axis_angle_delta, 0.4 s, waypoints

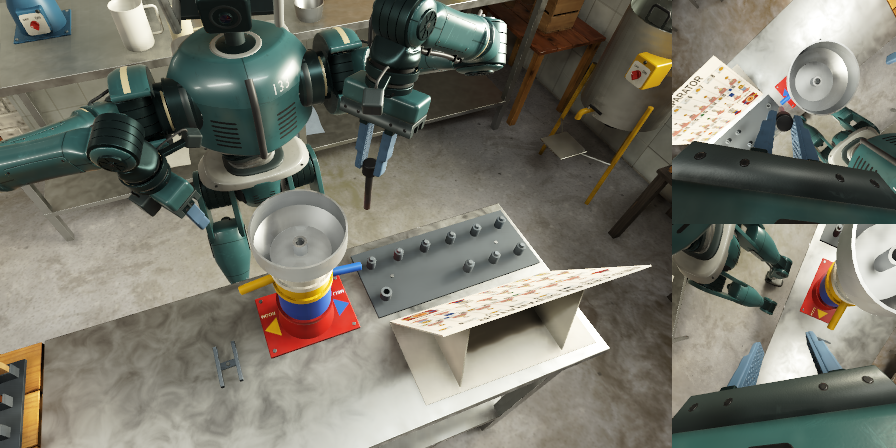R 312 -169 334, -15 21 -97, 81 58 0, 60. L 426 120 463, 15 -19 -97, -81 -59 0, 22. Base. Camera 844 -93 926, -57 21 -80, 35 94 1

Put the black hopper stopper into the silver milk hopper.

right position: 0.0 0.0 0.0
left position: -0.9 -8.2 -2.4; rotation: -0.76 -0.60 0.24 0.2; gripper: 0.0
base: 0.0 0.0 0.0
